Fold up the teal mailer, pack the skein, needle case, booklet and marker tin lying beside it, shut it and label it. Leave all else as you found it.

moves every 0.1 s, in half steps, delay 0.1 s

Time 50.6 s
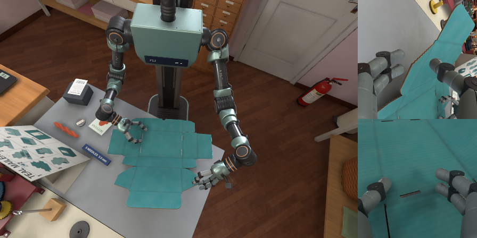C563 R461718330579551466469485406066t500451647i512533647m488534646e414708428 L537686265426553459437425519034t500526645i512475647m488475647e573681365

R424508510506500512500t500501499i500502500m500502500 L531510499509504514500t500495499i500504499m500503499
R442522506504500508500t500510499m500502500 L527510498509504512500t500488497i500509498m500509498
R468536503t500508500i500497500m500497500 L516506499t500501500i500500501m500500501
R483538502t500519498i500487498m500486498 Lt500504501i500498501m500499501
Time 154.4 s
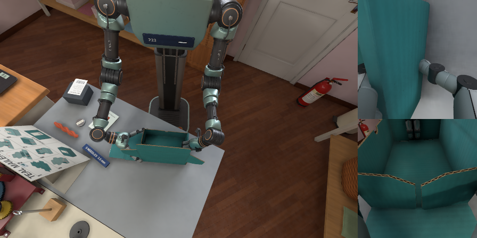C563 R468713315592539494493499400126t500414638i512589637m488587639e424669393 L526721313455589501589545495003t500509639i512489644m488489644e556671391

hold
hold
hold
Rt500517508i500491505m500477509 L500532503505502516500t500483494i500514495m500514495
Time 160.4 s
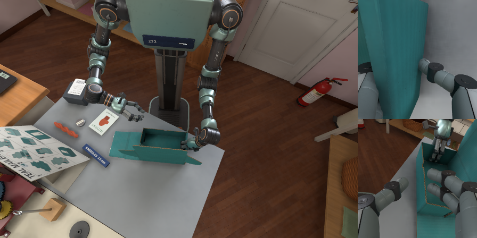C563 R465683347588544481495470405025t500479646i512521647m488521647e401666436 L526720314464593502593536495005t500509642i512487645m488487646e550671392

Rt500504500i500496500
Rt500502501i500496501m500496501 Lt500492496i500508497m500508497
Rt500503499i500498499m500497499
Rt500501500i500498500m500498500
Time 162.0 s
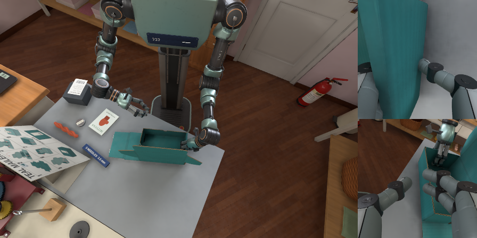C563 R471683351587544478492467406014t500484646i512515646m488515647e408667442 L526720313464593502593536495004t500509642i512487646m488487646e553670392

L493498490500498500500 B493510492
L493498490500496500500 B492511492
L493498490499496502500 B492512491
L494498491499496502500 B492512491
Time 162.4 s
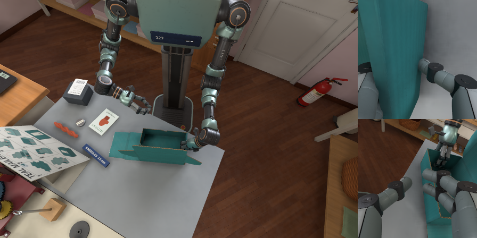C563 R473683355587544476490467406014t500484646i512515646m488515647e413667447 L526720313464593502593536495004t500509642i512487646m488487646e555669391

L493498490 B492512491
L492498487502496501500 B491512491
L492496487 B491513490
L491498488499496502500 B491514489
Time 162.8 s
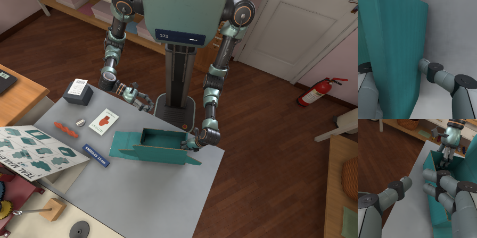C563 R476683359586544473488467406014t500484646i512515646m488515647e418667453 L526720313464593502593536495004t500509642i512487646m488487646e558668391

L491498488499494502500 B491514489
L491498486 B490514489
L491498486500496500500 B490515489
L490496487500496500500 B490515489
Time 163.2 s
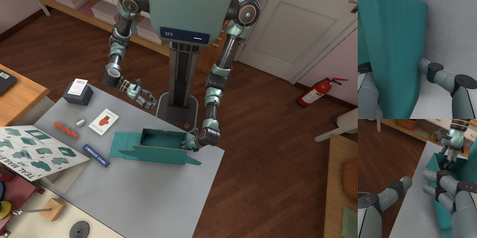C563 R480683364585544470485467407014t500484646i512515646m488515647e425667459 L525720313464593502593536495004t500509642i512487646m488487646e561667390

L491498486500496500500 B490515489
R502498501 L491498486499496502500 B490515489
L492498487499496502500 B491514490
L491498486500494503500 B490514489
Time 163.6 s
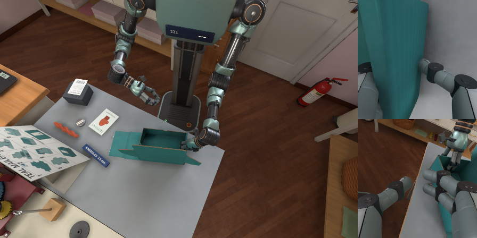C563 R484683368584544468482467407014t500484646i512515646m488515647e432667466 L525720313464593502593536494004t500509642i512487646m488487646e564665389

L492498487 B490514489
L491496488500496500500 B490515489
L491496488500496500500 B491514490
L492498487499496502500 B491514490
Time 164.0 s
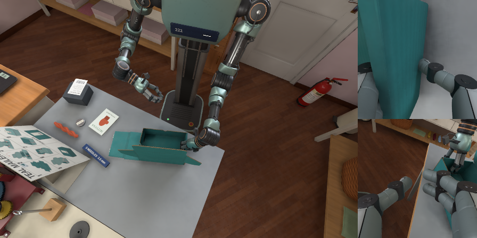C563 R488683373583544465479467408014t500484646i512515646m488515647e439667472 L525720313464593502593536495004t500509642i512487646m488487646e568663389

L491498486499496502500 B491513490
L490498487500496500500 B491513490
L493496490500496500500 B492512491
L493496490500496503500 B492512491
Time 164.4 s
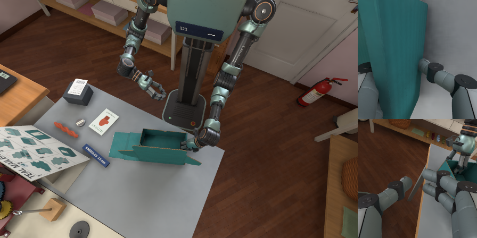C563 R491683377582544463476467409014t500484646i512515646m488515647e446667477 L525720313465594502593535495004t500509642i512487646m488487646e571661387

L494498491500496503500 B492511491
L493498490 B492511492
L493498492500498500500 B493510493
L495498494 B494509493
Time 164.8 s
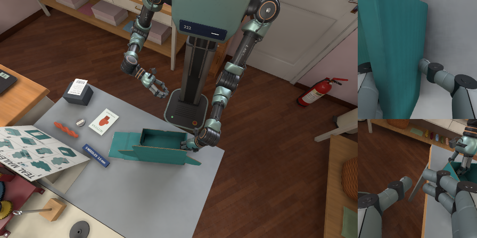C563 R495683380581544461474467409014t500484646i512515646m488515647e451667482 L525720313464593502593536495004t500509642i512487646m488487646e574659386

L496498492499496502500 B495509493
L494498491 B495508494
L496498495 B495507495
L498496496 B495506495
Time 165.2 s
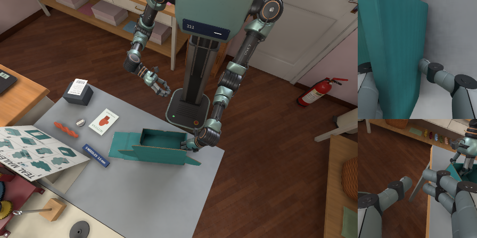C563 R497683382580544459472467410014t500484646i512515646m488515647e456667485 L525720313464593502593536495004t500509642i512487646m488487646e576657385

L497496498500498500500 B496506496
L497498498 B497505497
L500498497 B498504497
L500498497 B498503497
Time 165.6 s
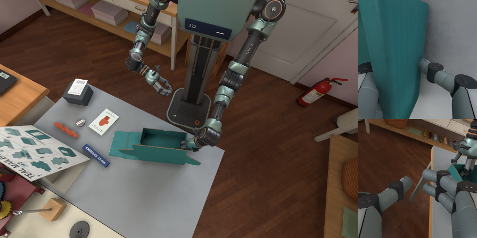C563 R499682384580544458471467410014t500484646i512515646m488515647e459667487 L525720313465593502593536494004t500509642i512487646m488487646e577656385

L501498498
hold
hold
hold
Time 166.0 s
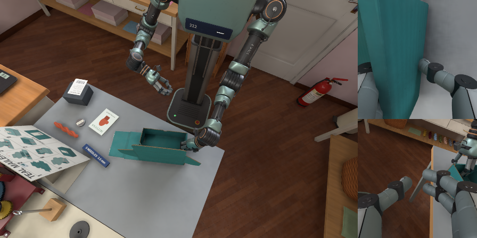C563 R499683384579544458471467410014t500484646i512515646m488515647e460667488 L525720313465593502593536494004t500509642i512487646m488487646e577655384

R505504471500496500500 L502498501500500500500
R509508439500492500500
R515508421500490500500
R515508421499490502500
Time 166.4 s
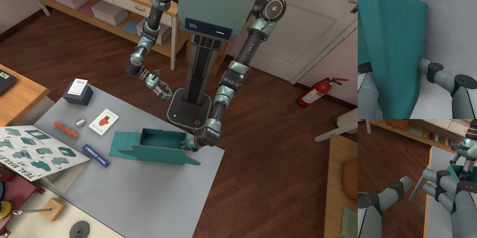C563 R500684376581543461474467409014t500484646i512515646m488515647e465671479 L525720313465594502593535494004t500509642i512487646m488487646e577655384

R512508424499490502500
R510508427499490502500
R512506428502492501500
R513506427502492501500
